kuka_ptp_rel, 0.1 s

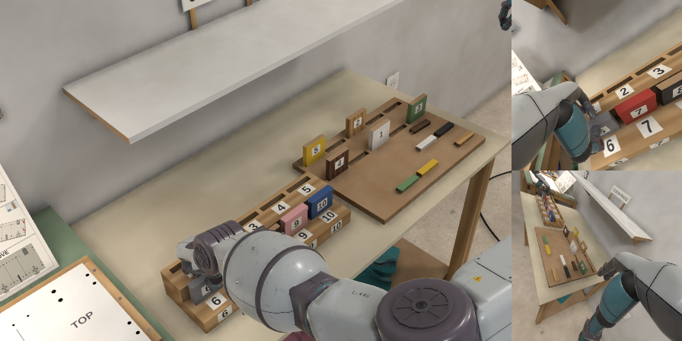R joints 11 62 39 118 88 -88 -19, 508 -531 1080, 0 0 -100, 83 55 0, 119, tips 21 -14 152, 30 130 154, 6 130 155. L joints 93 74 -89 84 79 -33 10, 753 591 847, 2 0 -100, -100 8 -2, 3, tips 24 -41 132, 27 -73 135, 9 -55 79. Torso joints 471. Base. Camera 98 1066 1824, 53 -55 -64, -75 -66 -7

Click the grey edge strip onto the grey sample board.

R: PTP_REL {A1 0.01, A2 0.03, A3 -0.08, A4 -0.01, A5 -0.02, A6 0.04, A7 0.01}
L: PTP_REL {A1 0.05, A2 0.13, A3 0.09, A4 0.13, A5 0.06, A6 -0.16, A7 -0.05}
L: GRIP(0.0)
L: SET_thumb({thumb_x 0.3, thumb_y -0.9, thumb_z -1.8})
L: SET_index({index_x 0.2, index_y 1.0, index_z -1.7})
